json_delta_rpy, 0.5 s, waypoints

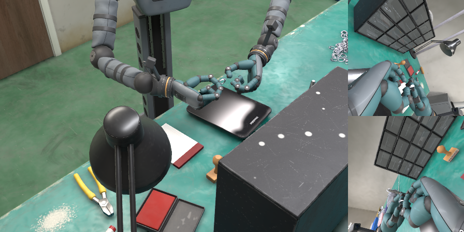R 566 -24 929, 4 99 15, 97 0 -26, 0, tips 18 41 106, 19 52 108, 6 45 63, -10 42 56, -22 42 51. L 566 -4 930, 0 -100 0, -96 0 26, 4, tips 17 -33 107, 18 -62 108, 6 -44 74, -10 -40 66, -21 -39 59. Camera 1328 -457 1581, -70 26 -66, 38 92 -3

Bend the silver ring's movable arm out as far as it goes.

{"right": {"position": {"x": 0.0, "y": 1.3, "z": 1.5}, "rotation": {"roll": -0.2, "pitch": -0.1, "yaw": 0.1}, "thumb": {"thumb_x": 2.0, "thumb_y": 15.1, "thumb_z": -10.2}, "index": {"index_x": 2.9, "index_y": -15.3, "index_z": -11.5}, "middle": {"middle_x": 0.0, "middle_y": 0.0, "middle_z": -0.1}, "ring": {"ring_x": 0.4, "ring_y": -1.2, "ring_z": 1.3}, "little": {"little_x": 0.5, "little_y": -0.4, "little_z": 0.2}}, "left": {"position": {"x": 0.2, "y": 0.7, "z": 0.0}, "rotation": {"roll": 0.2, "pitch": 0.0, "yaw": 0.3}, "grip": 0.05, "thumb": {"thumb_x": 0.0, "thumb_y": 0.9, "thumb_z": 0.0}, "index": {"index_x": 0.2, "index_y": 0.8, "index_z": -0.7}, "middle": {"middle_x": -0.4, "middle_y": -0.2, "middle_z": -0.2}, "ring": {"ring_x": 0.0, "ring_y": 0.1, "ring_z": 0.0}, "little": {"little_x": 0.9, "little_y": 0.6, "little_z": -1.4}}}
